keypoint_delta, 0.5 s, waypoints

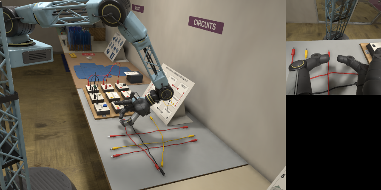R -69 618 1091, -77 63 -11, -21 -8 97, 20, tips 0 -23 158, 30 124 158, 0 21 160, -30 125 156. Base. Camera 712, 3 39 92, 100 -8 0

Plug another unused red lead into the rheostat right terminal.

R502559493503497485492490490t500500500i500501499m500500500r500500500 B500500500
